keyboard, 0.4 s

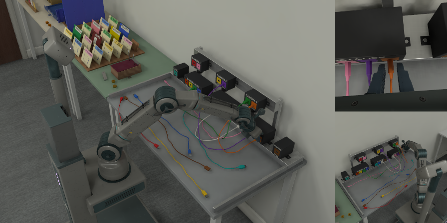R 405 1206 1326, 43 86 29, 56 0 -83, 20. Base. Camera 1279, -1 62 79, 100 2 0

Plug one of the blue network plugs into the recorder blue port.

> a25 r36 s19 e4 z8
